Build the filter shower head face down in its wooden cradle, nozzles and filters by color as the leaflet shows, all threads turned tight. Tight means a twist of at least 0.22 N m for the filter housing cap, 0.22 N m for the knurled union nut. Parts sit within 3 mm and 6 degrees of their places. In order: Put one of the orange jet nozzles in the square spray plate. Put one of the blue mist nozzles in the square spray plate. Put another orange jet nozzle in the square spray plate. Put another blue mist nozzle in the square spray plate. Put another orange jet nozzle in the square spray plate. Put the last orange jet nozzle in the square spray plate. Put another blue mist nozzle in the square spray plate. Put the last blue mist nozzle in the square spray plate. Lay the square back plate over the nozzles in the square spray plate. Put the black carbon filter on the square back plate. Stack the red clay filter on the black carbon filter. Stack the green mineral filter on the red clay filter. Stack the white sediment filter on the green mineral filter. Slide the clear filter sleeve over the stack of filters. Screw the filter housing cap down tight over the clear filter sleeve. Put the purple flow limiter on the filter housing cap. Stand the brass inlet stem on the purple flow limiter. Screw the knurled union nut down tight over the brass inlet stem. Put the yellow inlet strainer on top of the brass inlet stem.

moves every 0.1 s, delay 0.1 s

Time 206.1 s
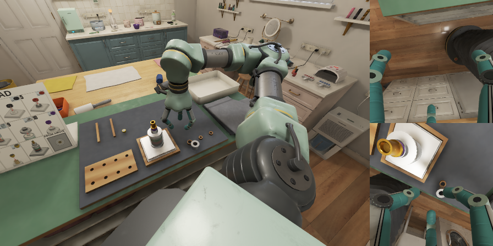C545 R502598343499600500588501547047t500468647i527516647m472516647e571546357 L383574213500600500563500578142t500582647i571459647m429459647e405502147 E449545

R536553499500488500500
R524551499500490500500
R513540499500492500500
R506523499
hold
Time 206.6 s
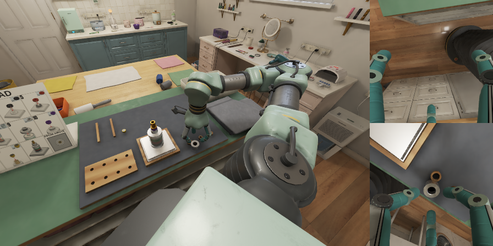C545 R516619344500600500580500560047t500468647i527516647m472516647e586555350 L383574213500600500563500578142t500582647i571459647m429459647e405502148 E449545

hold
R501499498
hold
R501501499
R500510499
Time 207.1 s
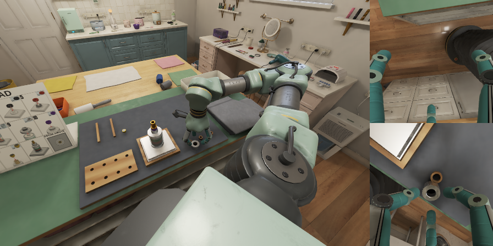C545 R517621344500600500579500562047t500468647i527516647m472516647e586555350 L383574213500600500563500578142t500582647i571459647m429459647e405502148 E449545

R500520499
R500522499
R501517499
R501509499
hold
